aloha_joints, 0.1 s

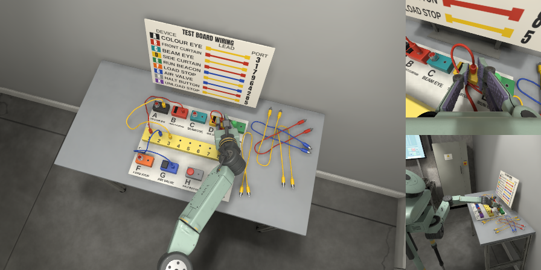R joints -85 102 93 96 124 48 -61, 825 421 930, 71 41 -57, 51 -86 1, 19. Torso joints 603. Base. Camera 385 297 2020, 31 15 -94, 41 -91 -1
[-1.486, 1.775, 1.630, 1.676, 2.170, 0.838, -1.067, 0.16, 0.603, 0.000, 0.000, 0.000]

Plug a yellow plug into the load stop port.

[-1.492, 1.778, 1.628, 1.684, 2.169, 0.841, -1.069, 0.24, 0.603, 0.000, 0.000, 0.000]
